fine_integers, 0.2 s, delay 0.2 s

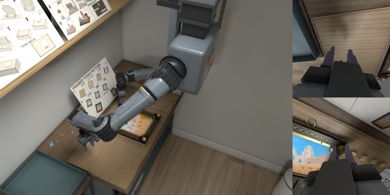R 489 -112 67, 0 0 -100, 57 -82 0, 25. L 451 364 104, 0 0 -100, -30 -95 0, 42. Base. Camera -241 1069 1370, 30 -67 -68, -90 -43 2
48919,-11216,6660,29988,9302,-15,2488,45113,36435,10405,31046,-4740,25,4215,0,0,0

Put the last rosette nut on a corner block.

49030,-11223,6088,29980,9309,13,17,45118,36441,10411,31047,-4740,25,4215,8,-2,1
